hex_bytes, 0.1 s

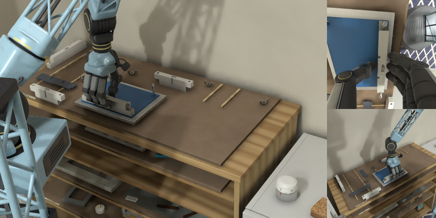R -252 944 1557, -4 100 -4, -57 -5 -82, 27, tips 0 -26 175, 30 25 178, 0 24 178, -30 24 178. Camera 1010, -3 54 84, 100 6 0

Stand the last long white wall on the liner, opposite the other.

7FE8027EE800800800CFB800800800800800800800800800800800800
